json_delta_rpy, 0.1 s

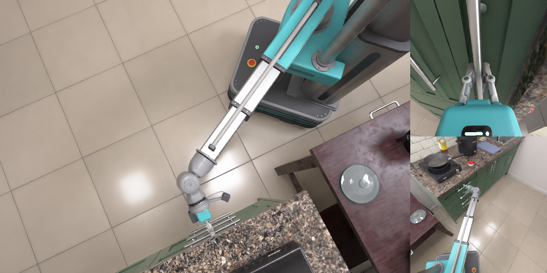R 145 907 35, -68 68 -27, -19 19 96, 11. Camera 219 786 1092, 6 -17 -98, -94 -33 0

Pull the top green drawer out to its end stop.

{"arm": {"position": {"x": 6.7, "y": -6.6, "z": 0.0}, "grip": 0.02}}
